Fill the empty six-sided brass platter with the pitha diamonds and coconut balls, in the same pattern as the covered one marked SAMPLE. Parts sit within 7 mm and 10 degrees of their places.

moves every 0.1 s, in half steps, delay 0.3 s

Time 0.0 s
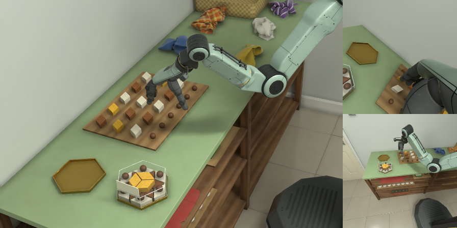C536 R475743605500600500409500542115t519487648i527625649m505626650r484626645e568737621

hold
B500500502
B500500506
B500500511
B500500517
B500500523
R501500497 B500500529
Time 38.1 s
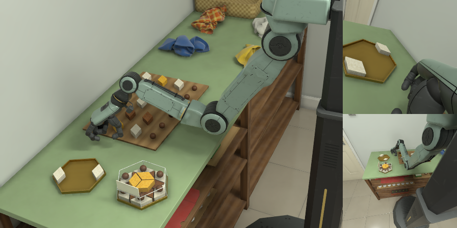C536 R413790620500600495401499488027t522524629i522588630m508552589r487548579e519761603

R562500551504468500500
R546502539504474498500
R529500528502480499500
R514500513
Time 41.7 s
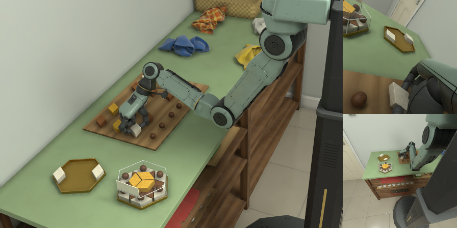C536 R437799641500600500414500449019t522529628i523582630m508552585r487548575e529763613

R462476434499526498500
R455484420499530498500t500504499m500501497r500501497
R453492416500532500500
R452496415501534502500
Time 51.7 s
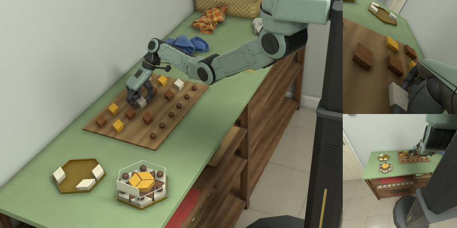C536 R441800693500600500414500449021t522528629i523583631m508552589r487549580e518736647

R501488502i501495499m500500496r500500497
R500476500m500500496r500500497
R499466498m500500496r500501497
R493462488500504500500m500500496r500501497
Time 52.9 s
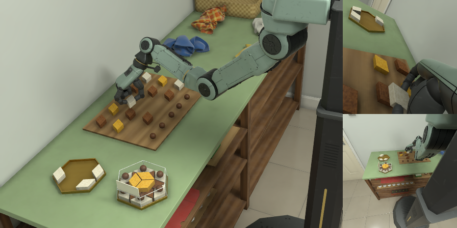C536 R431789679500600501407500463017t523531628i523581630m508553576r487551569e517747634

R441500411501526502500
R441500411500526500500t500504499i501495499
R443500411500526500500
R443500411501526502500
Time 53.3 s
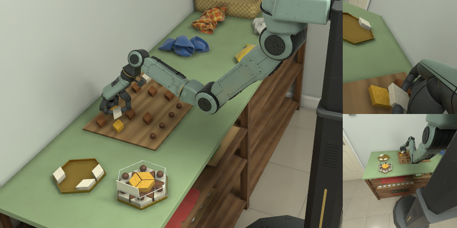C536 R417788657500600500401500486017t523531629i523580630m508554576r487551567e515753620

R441500411501528502500
R441500411500528500500
R441500411501526502500
R442502413501526502500
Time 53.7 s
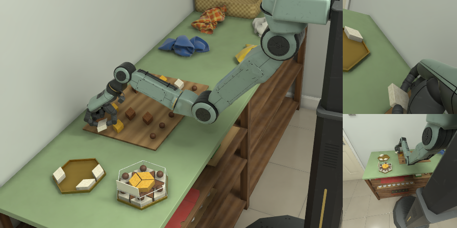C536 R405788640501600500400501504017t522531629i523580630m508554576r487551567e510754608

R442502413501526502500
R446506418501526502500
R453512425500526500500
R461514441500524500500
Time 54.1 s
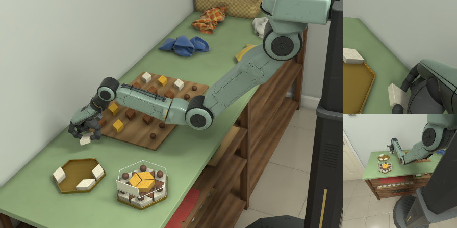C536 R390789617500600500404500527016t522531629i523579630m508554576r487551567e503750597

R473514462501520502500
R487510480501512502500
R495504491
hold
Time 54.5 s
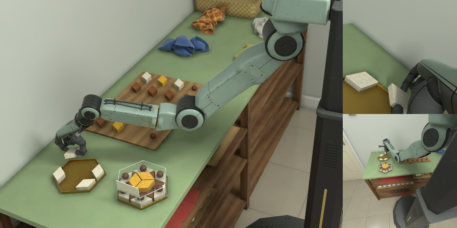C536 R380791601501600500411501546016t522531629i523579630m508554576r487551567e494743587

hold
hold
hold
R501500502
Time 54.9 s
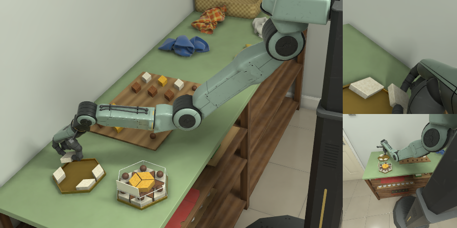C536 R378793598500600500414500550016t522531629i523579630m508554576r487551567e492741585

R500500504
R500498504
R501498502
R502500499500502500500
hold
R500506500t501504499
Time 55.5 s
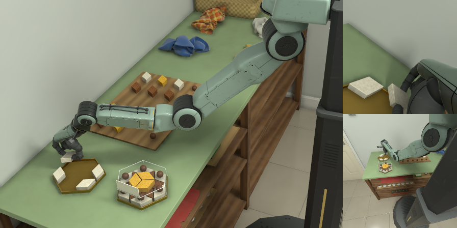C536 R378793599500600500414500550016t522531629i523579630m508554576r487551567e492741585

R502520499
R502528499
R502528499
R500522500
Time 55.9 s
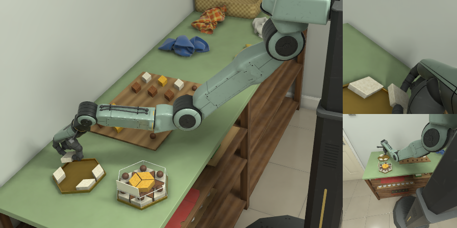C536 R378793599500600500414500551016t522531629i523579630m508554576r487551567e492741585

R500518500
R499510503
R497506504
hold
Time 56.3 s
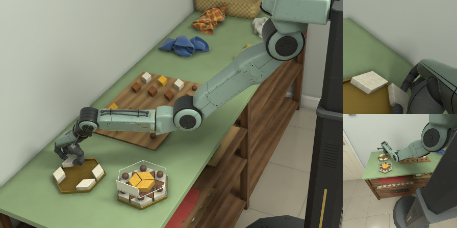C536 R378800598500600500414500551016t523532629i523579630m508554576r487551567e492741585

hold
hold
Rt500503499i500497499
R500500500t500501500i500499500
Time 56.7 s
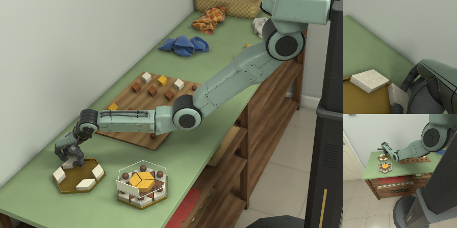C536 R378801599500600500414500551016t523532629i523579630m508554576r487551567e492741585

Rt500499500i500501500
R500500500
Rt500499500
R501500502t500499500i500501500
Rt500496500i500503499
Rt499492499i499508499m500499504r500499504
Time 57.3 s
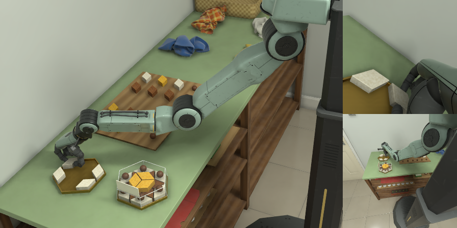C536 R378801599500600500414500551017t523531629i523581631m508554576r487551567e492741585

Rt499493500m500499507r500497507
Rt499498500i499504500m500500507r500497508
R500498500m500500507r500499507
R500494500m500500506r500500505
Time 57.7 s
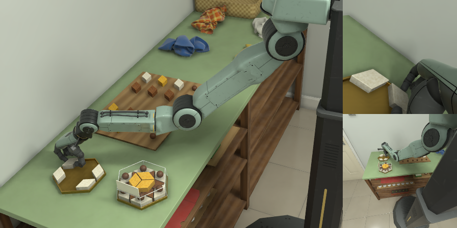C536 R378801599500600500414500551024t523526629i523585630m508553577r487551568e492741585

R500488500m500499505
R500480500m500500503r500500502
R502474504
R510468522
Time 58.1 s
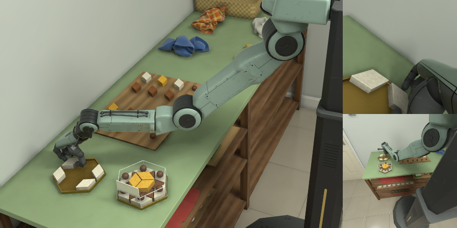C536 R378801599500600500414500551028t522524629i522589630m508553587r487548578e492741585

R520464546504500498500
R534472571504500495500
R541482585506500494500
R543490593506500494500
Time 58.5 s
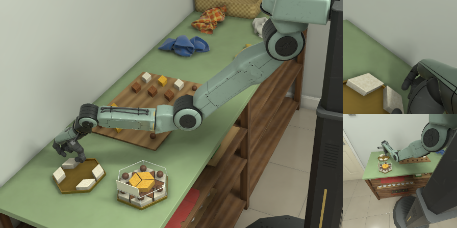C536 R378795601500600501414500551028t522524629i522589630m508553589r487548580e493742586

R544498594508500493500
R543500597509500495500
R545500596507500496500
R545498596507500496500
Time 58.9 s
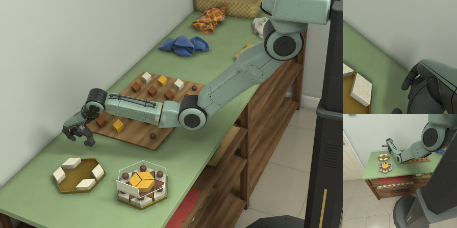C536 R387790619503600505414500551028t522524629i522589630m508553590r487548580e498747593

R545500596508500493500
R543500597508500493500
R543498597507500496500
R545498596507500496500
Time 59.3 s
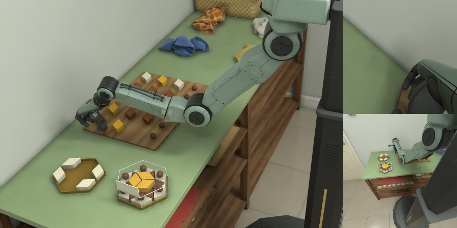C536 R397790641506599510414500551028t522524629i522589630m508553590r487548580e504750601

R544500594509500495500
R544500594509500495500
R545500596507500496500
R545500596507500496500
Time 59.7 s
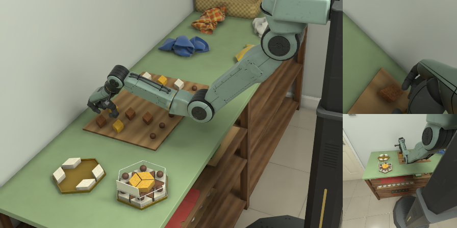C536 R407790663509598516414500551028t522524629i522589630m508553590r487548580e508751610

R544498594509502495500
R544498594509502495500
R544498594507500496500
R544500594507500496500
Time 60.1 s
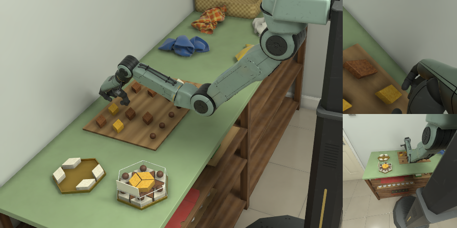C536 R417790685513597521414500550028t522524629i522589630m508553590r487548580e511751618

R545500596509500495500
R545498596509500495500
R544498594507500496500
R544498594508500498500
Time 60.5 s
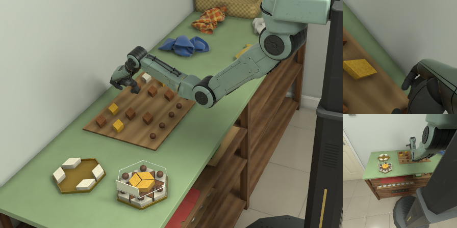C536 R426790704516595526414500551028t522524629i522589630m508553590r487548580e513748628

R543500593510500497500
R538500584509500495500
R534498572507500496500
R524498553508498498500
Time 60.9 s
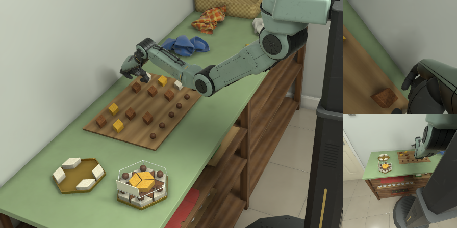C536 R437790728519593531414501551028t522524629i522589630m508553590r487548580e515742638

R516498534
R509500516504500498500
hold
hold
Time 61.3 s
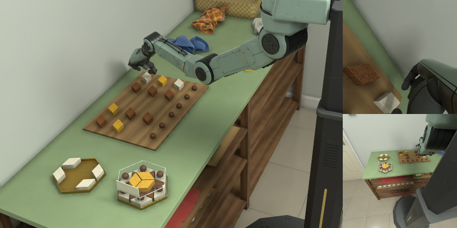C536 R445789745522590537414500551028t522524629i522589630m508553590r487548580e517735646

hold
hold
hold
R499500498
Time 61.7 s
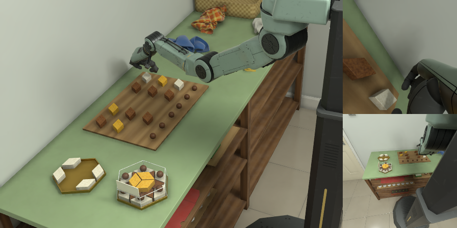C536 R446789747523590538414500551028t522524629i522589630m508553590r487548580e517734647

hold
R498500496
hold
hold
hold
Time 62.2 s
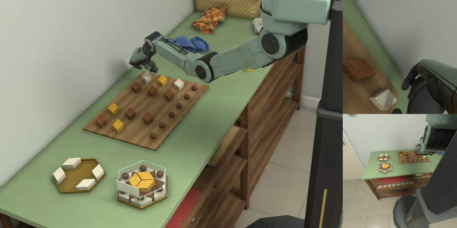C536 R446789746523590538414500551028t522524629i522589630m508553590r487548580e517734647

R501512502500496500500
R499526503500494500500
R500536500
R500538500
R500532500
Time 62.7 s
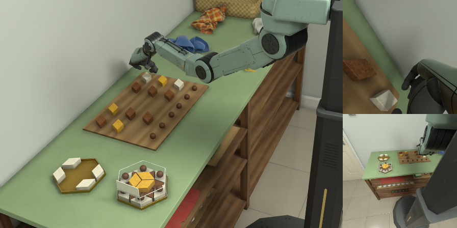C536 R446790746522590538414500550028t522524629i522589630m508553590r487548580e517734647

R500518500
R499508498
R500502500
hold
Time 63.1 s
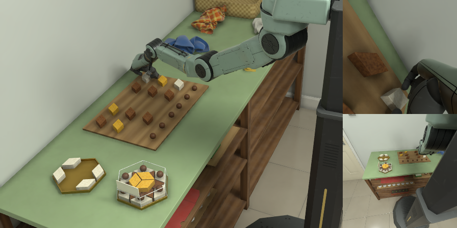C536 R446798746522590538413501548028t522524629i522589630m508553590r487548580e516733648

hold
Rt500502500i500499501
Rt500505500i500495501
Rt500505500
Rt500504500i501494500
Ri501494500
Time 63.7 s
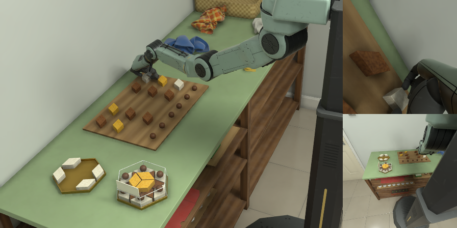C536 R446799747522590538412500548027t522524629i522589630m508553590r487548580e516733648

Rt500499499i500498499
Rt501502499i501497498m500500497r500500497
Rm500500496r500500496
R500498500t501505499i501496499m500500496
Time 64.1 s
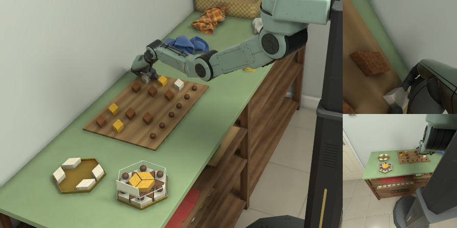C536 R446799747522590538412500548020t522528629i523583631m508553590r487548580e516733648

R500492500t500505499i500495499m500500496r500500497
R500484500m500500496r500500497
R500472500m500500496r500500497
R500462496498498501500m500500496r500501497
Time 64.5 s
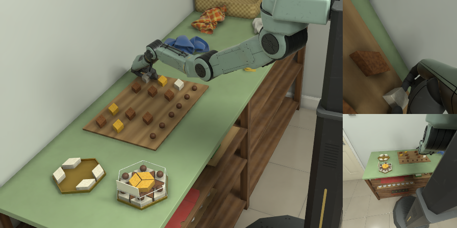C536 R446799747522590538412500548020t523529629i523582630m508553586r487548576e516733648

R491460475498496501500m500500496r500501497
R482464450500492500500
R470476423500488500500m500501497r500501497
R463486406500486500500
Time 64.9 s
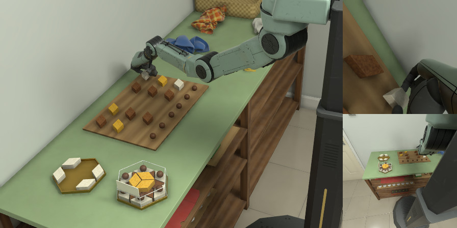C536 R446794746521590538412500548018t522530629i523581631m508553580r487549572e517734647

R461494398499484498500
R460498397499484498500t500504499i501495499r500502499
R460500397500484500500
R460500397499484498500
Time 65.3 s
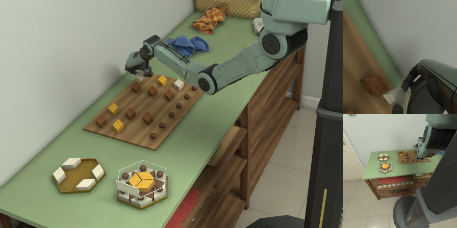C536 R440788731517590540408499540018t522530629i523581631m508554576r487550569e518744638

R460500397497484499500
R460502397498482501500
R460502397499482498500
R459500395499484498500
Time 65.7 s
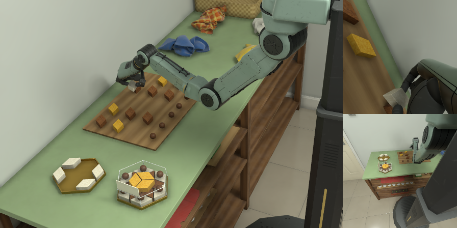C536 R431787708512590543404500528017t522531629i523580631m508554576r487552568e519752626

R459500395498484501500
R460502397498484501500
R461502398499484498500
R462500400499484498500t500505498i500495498
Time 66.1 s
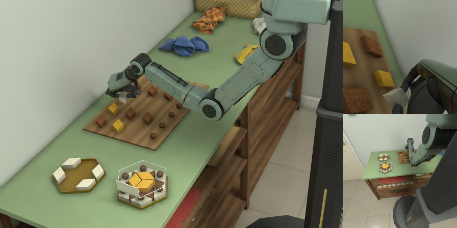C536 R422787685507590544401500516017t522531629i523580631m508554576r487552568e519757616

R461500398498484501500
R461500398498484501500
R462500400500482500500
R462498400500482500500
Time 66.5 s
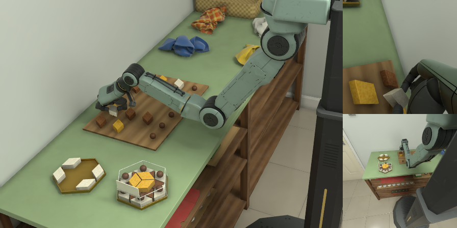C536 R413787662502590544400500503016t522531628i523579631m508554576r487552568e517759607

R461500398498484501500
R461500398498484501500
R464500399498484501500
R462498400498484501500
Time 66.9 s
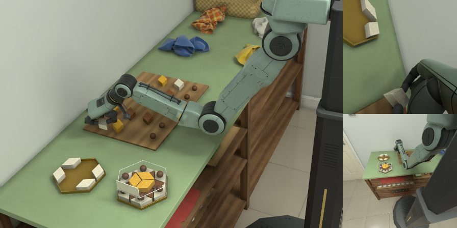C536 R405787642496590544400500492015t522532628i523579631m508554576r487552568e515760599

R461498398500482500500
R461498398500482500500
R462500400498484501500
R461500398498484501500
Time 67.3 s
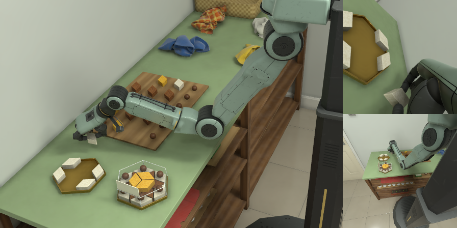C536 R397787619491590543402500480015t522532628i523579631m508554576r487552568e511758592

R463504397498484501500
R463504402498484501500
R469510412498482501500
R471512425498482501500
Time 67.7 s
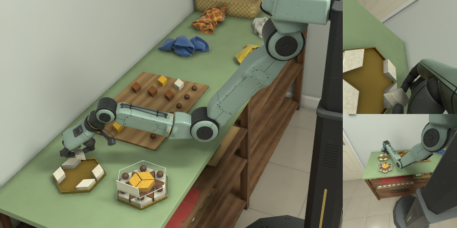C536 R386787594485590542406500466015t522532628i523579631m508554576r487552568e505754584

R479514445498486501500
R488514465498490501500
R494508485
R498502496t501503500i501495498
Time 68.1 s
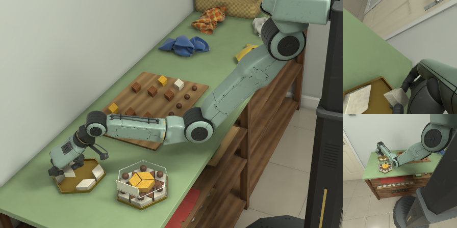C536 R379789574480590539411500454015t522532628i523579631m508554576r487552568e499749577

hold
hold
hold
hold
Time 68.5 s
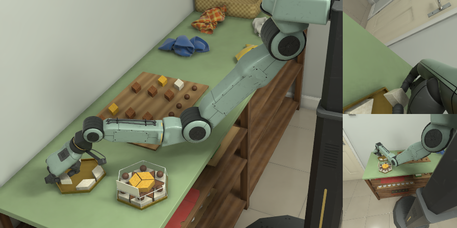C536 R377791569478590538413500450015t522532628i523579631m508554576r487552568e498747575

R501500502
R500498504
R500498504
hold
hold
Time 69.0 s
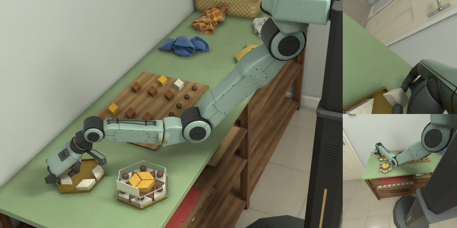C536 R377791569478590537413500450015t523532629i523579630m508554576r487552568e498747576

R501518502
R501534502
R501534502
R500524500
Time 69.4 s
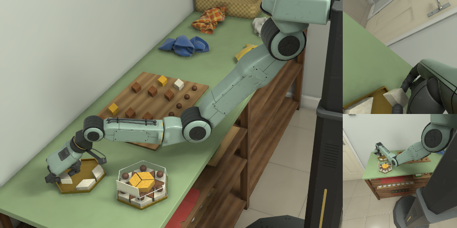C536 R377791569478590537413500450015t523532629i523579630m508554576r487552568e498747576

R499518498
R498514496
R498510496501500502500
R498508496
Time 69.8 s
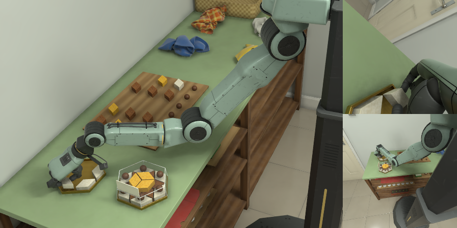C536 R377798570478590538413500450015t523532629i523579630m508554576r487552568e499748576

hold
hold
R501502497
hold
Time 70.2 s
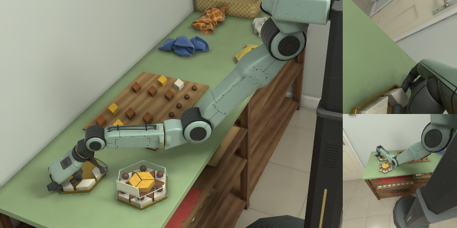C536 R377801569478590538413500450015t523532629i523579630m508554576r487552568e499748576

Rt500503499i501497499
Rt500501500i500499500
Rt500499500i500501500
hold
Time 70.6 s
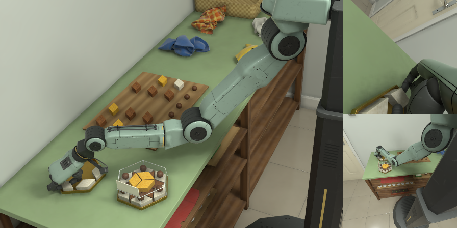C536 R376801569478590538413499450015t523532629i523579630m508554576r487552568e499748575

Rt500499500i500501500
Rt500499500i500501500
Rt500496500i499504500
Rt500492500i499508500m500499504r500498503
Rt499493500i498510501m500500507r500497507
Rt499498499i499509501m500500507r500497508
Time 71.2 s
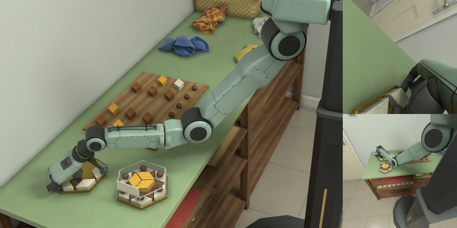C536 R376801569478590538413499450017t523530629i523580630m508554576r487552568e499748575

R499500503m500500507r500499507
R499492503i500499500m500499506r500500505
R500486500i500497500m500499505r500500503
R500478500
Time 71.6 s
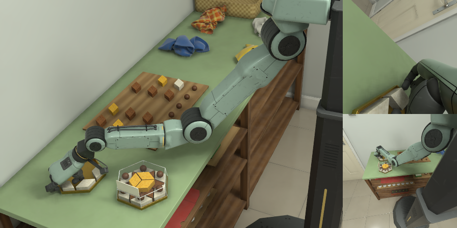C536 R377801568478590538413499450030t522523629i522590630m508553583r487549574e499748575

R502472504
R513468520499504498500i500499500
R526466540498508496500
R540470562495512496500
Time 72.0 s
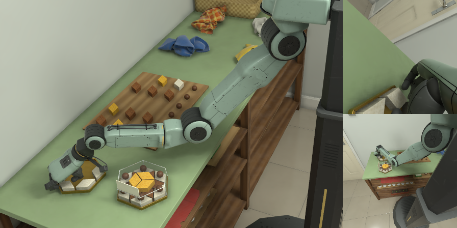C536 R376799569478590538413499450028t522524628i522589630m508552589r487549579e499748575

R553480576494516497500
R557492585494518497500
R557498585494516497500
R557500585494516497500
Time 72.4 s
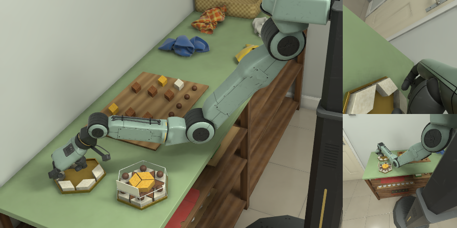C536 R382791577481591537411500455027t522524628i522588630m508552589r487549579e502751579

R557500585495516496500
R558500587494516494500
R558502587493516495500
R558502587494518497500
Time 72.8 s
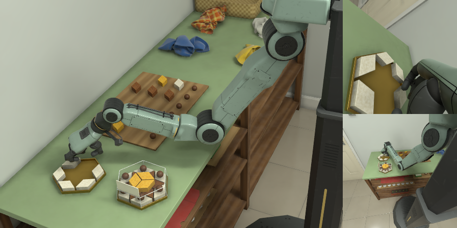C536 R395790595486593534406499466027t522524628i522588630m508552589r487549579e512759586

R558500587495518498500
R558500587494516497500
R558502587494516497500
R556500588495516498500
